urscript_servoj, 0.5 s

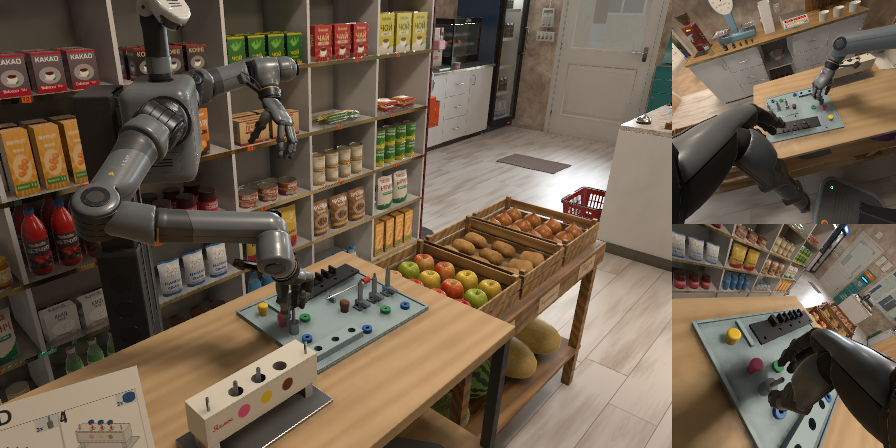R joints -36 62 18 114 98 -63 -66, 343 -436 937, 1 0 -100, 51 86 0, 38, tips 17 19 123, 26 74 125, 6 74 125, -13 40 67. L joints 78 64 -58 127 -82 65 -135, 320 -35 1220, -37 -12 -92, -69 69 19, 96, tips 17 13 122, 29 -106 123, 6 -107 125, -18 -107 121. Torso joints 783. Base. Camera 259 -1512 1616, 16 90 -40, 99 -17 0
servoj([-0.6232, 1.0856, 0.3127, 1.9979, 1.7081, -1.1070, -1.1526]) # right
rq_move(153) # right
set_thumb([0.017, 0.019, 0.123]) # right
set_index([0.026, 0.074, 0.125]) # right
set_middle([0.006, 0.074, 0.125]) # right
set_ring([-0.013, 0.040, 0.067]) # right
servoj([1.3676, 1.1144, -1.0094, 2.2193, -1.4241, 1.1355, -2.3649]) # left
rq_move(0) # left
set_thumb([0.017, 0.013, 0.122]) # left
set_index([0.029, -0.106, 0.123]) # left
set_middle([0.006, -0.107, 0.125]) # left
set_ring([-0.018, -0.107, 0.121]) # left
set_torso([0.783])
set_base([0.000, 0.000, 0.0000])

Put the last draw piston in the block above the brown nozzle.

servoj([-0.5933, 1.0762, 0.2623, 1.9625, 1.6913, -1.0945, -1.1701]) # right
rq_move(152) # right
set_ring([-0.013, 0.040, 0.066]) # right
servoj([1.3677, 1.1134, -1.0099, 2.2187, -1.4246, 1.1354, -2.3645]) # left
set_base([0.000, 0.000, 0.0005])
